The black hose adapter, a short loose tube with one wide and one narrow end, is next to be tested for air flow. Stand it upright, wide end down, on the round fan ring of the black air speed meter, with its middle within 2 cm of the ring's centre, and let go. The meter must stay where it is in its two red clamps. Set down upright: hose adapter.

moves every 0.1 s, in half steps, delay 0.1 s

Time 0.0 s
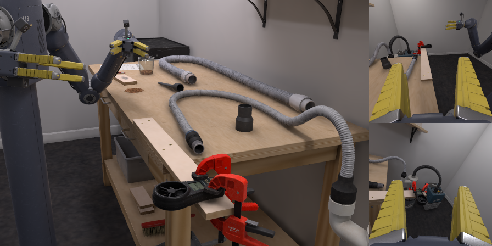C519 R441545457599507487489473404110e335613464 L447561634522507403403489477110e382623710

hold
R508504508501498504500
R521510520504494507500
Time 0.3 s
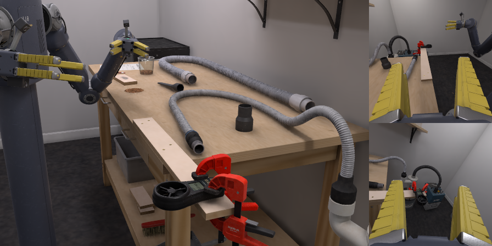C519 R443546458599509488491474404110e336613464 L447561634522507403403489477110e382623710

R540516538505490513500
R554522553507486519500
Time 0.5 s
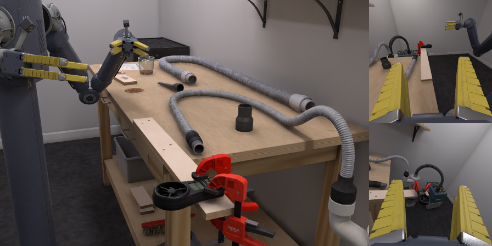C519 R446547461599513491495475403110e339610461 L447561634522507403403489477110e382623710

R563526565508484525500
R568530570511482528500
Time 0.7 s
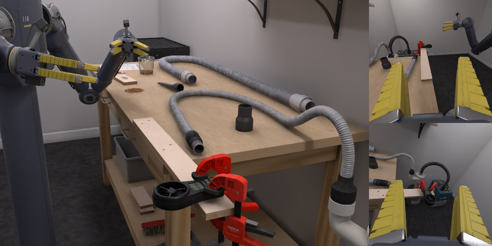C519 R455551470597524499505479402110e344605455 L447561633522507403403489477110e382623710

R571530574511482530500
R569530574513482530500
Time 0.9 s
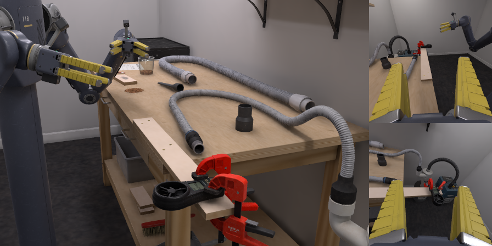C519 R461553476595532505511483402110e352598449 L447561633522507403403489477110e382623710

R569530574513484530500
R571530574513486528500e602458487
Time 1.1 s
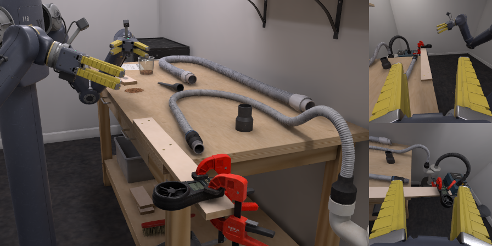C519 R468557484590542512518489402110e362592445 L447561633522507403403489477110e382623710

R571530574513488528500e609468501
R569530576511488528500e612470513
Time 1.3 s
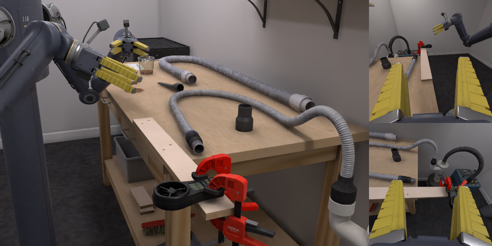C519 R476560492585550518523496403110e374589445 L447561633522507403403489477110e382623710

R567528577507490529500e614470523
R567528577505492530500e614468529
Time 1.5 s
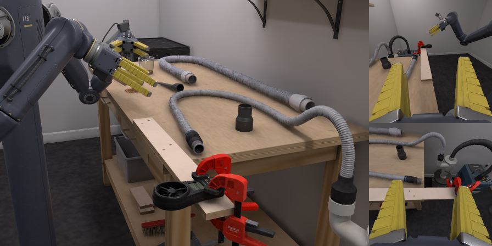C519 R485564502576561523527502404110e386585448 L447561633522507403403489477110e382623710

R570528578503494530500e608448522
R569528576499494529496e604436523
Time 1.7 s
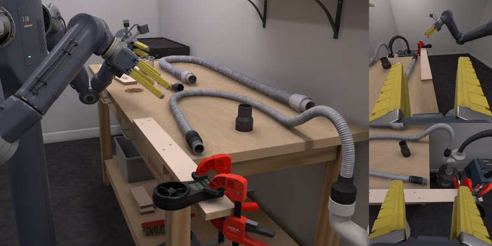C519 R491567509570567524528505404110e398580450 L447561633522507403403489477110e382623710

R567528575494496528500e601432530
R569528574494500526492e598430534
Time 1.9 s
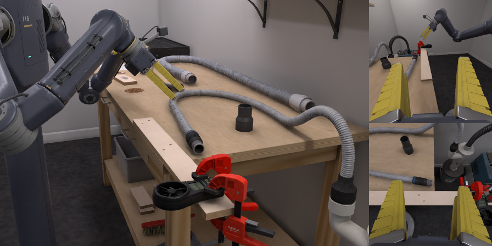C519 R500571519560577523529506404104e409573453 L447561633522507403403489477110e382623710

R569528574495502522500e592430540
R569526576498502517497e586444552
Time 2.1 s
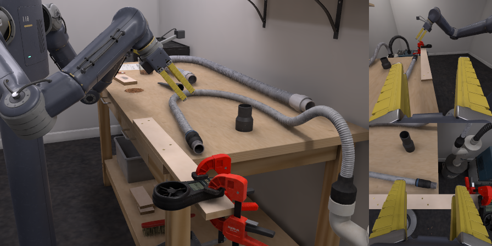C519 R508574526554582520527506404100e419565458 L447561633522507403403489477110e382623710

R568524579497504515500e580452559
R568526579496504511496e577456566
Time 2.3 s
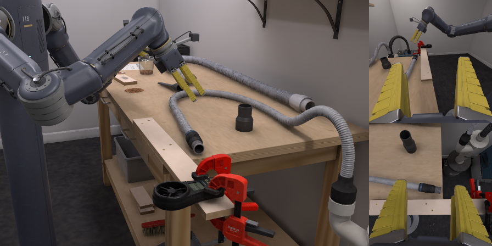C519 R515577535550585518525506403097e428560464 L447561633522507403403489477110e382623710

R568526579496504507500e570462572
R568526579496504507496e567464577
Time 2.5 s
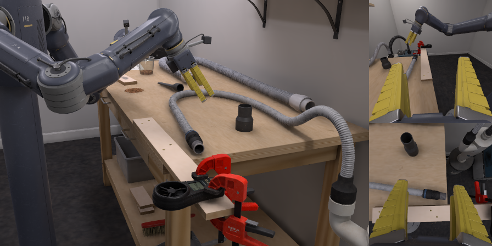C519 R522580543547587516523505403094e436555472 L447561633522507403403489477110e382623710

R568526579495504505500e564460582
R570526578495502503496e560466589
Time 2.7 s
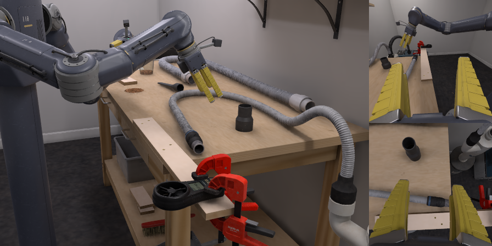C519 R530583551546588513521503402090e443551481 L447561634522507403403489477110e382623710

R570528578495502503500e554478598
R570528580495502503500e551478603
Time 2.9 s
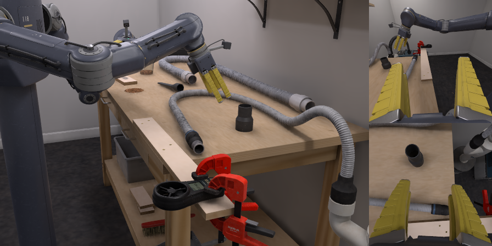C519 R537586559544589511520502402088e449548491 L447561633522507403403489477110e382623710

R567528577496502501500e543484605
R562526574498502500500
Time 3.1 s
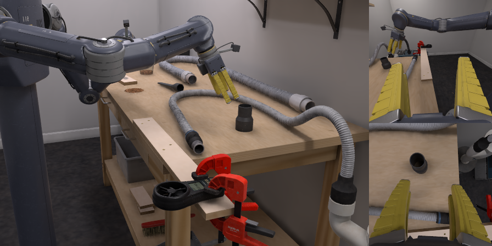C519 R543588565543590509520500402088e453546502 L447561634522507403403489477110e382623710

R552522564
R539514551
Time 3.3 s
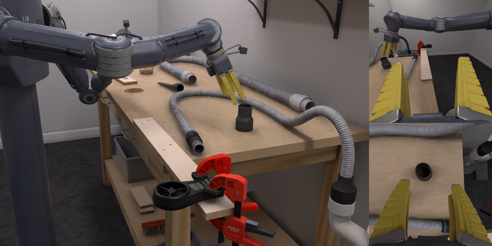C519 R550591573542590508519500402088e456545513 L447561634522507403403489477110e382623710

R521508530
R509504514
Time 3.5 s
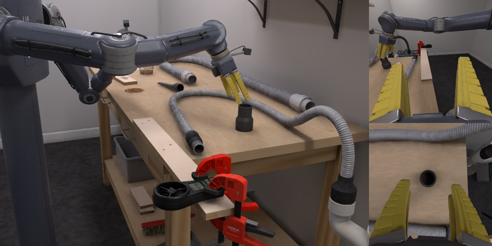C519 R552592575543590508519500402088e457545518 L447561634522507403403489477110e382623710

hold
hold
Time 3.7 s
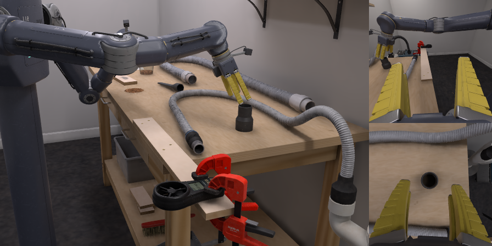C519 R552592575543590509519500402088e457546519 L447561634522507403403489477110e382623710

hold
R500502502
R507516503
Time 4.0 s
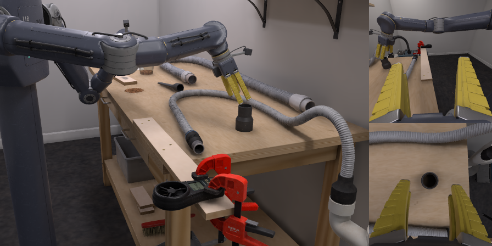C519 R552592575543590509519500402088e457546519 L447561634522507403403489477110e382623710

R514530505
R518542506
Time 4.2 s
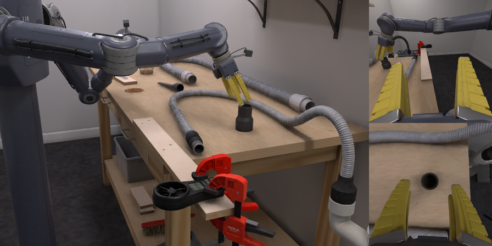C519 R553595576543590509519500402088e457547521 L447561634522507403403489477110e382623710

R520548506500500500484
R519546504
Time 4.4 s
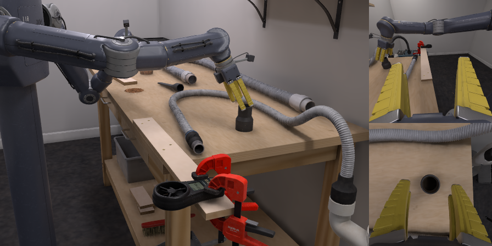C519 R555601576543590509519500402088e458550525 L447561634522507403403489477110e382623710

R517536504500502498460
R515528503500502498460
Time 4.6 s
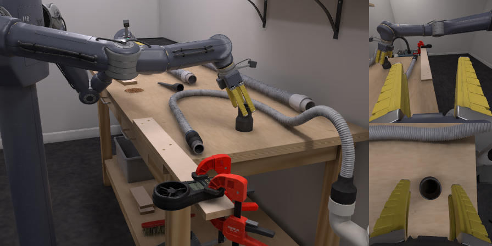C519 R558605577543590509519500402085e458551528 L447561634522507403403489477110e382623710

R511522502500500500460
R506512501500500500460
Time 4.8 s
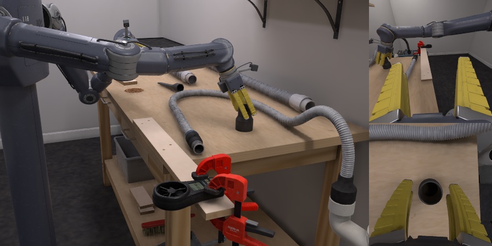C519 R559608577543590509519501402061e458552530 L447561634522507403403489477110e382623710

R500502502500500498460
R500498500500500498460
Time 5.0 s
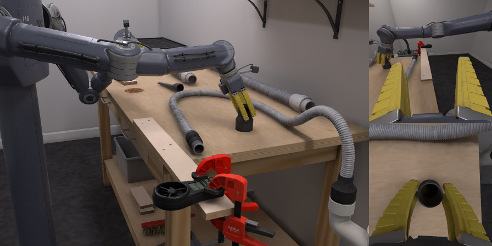C519 R559608577544590509519500402044e457553531 L447561634522507403403489477110e382623710

R500500498500500500490
R500502500500500500490
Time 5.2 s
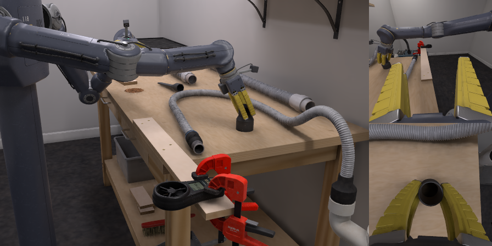C519 R559607577544590509519500402042e457553530 L447561634522507403403489477110e382623710

R500502500500500500490
R500502500500500500490
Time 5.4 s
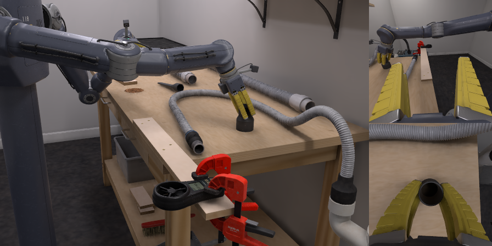C519 R559607577543590508519500402041e457552530 L447561634522507403403489477110e382623710

R500502500
hold
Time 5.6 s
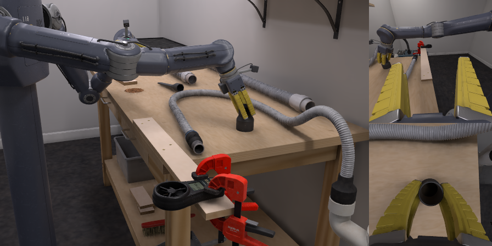C519 R559607577543590508519500402041e458552530 L447561634522507403403489477110e382623710

R500500502
R500482500
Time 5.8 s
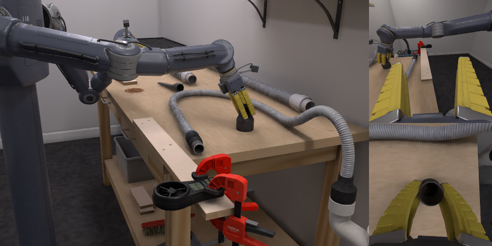C519 R559607577543590508519500402041e458552531 L447561634522507403403489477110e382623710

R500458498
R495428489500502500500
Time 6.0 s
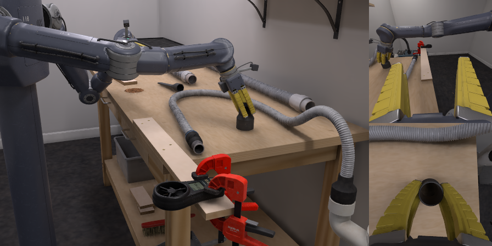C519 R559601577544590508519500402041e458550529 L447561634522507403403489477110e382623710

R491412478500506500500
R482406459500508502500
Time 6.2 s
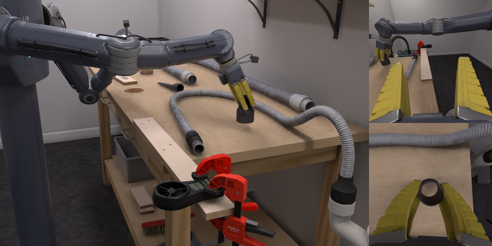C519 R558594575544589507517500401041e458545525 L447561634522507403403489477110e382623710

R476410442500510502500
R469424427500514502500e487466419
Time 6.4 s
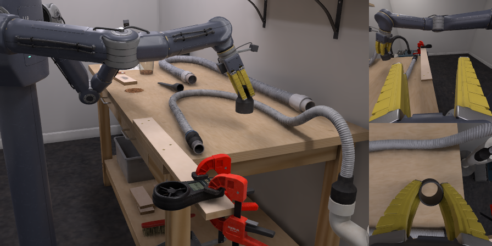C519 R555584569544589506513500401041e458539517 L447561634522507403403489477110e382623710

R464442416500516502500
R459458405500516502500
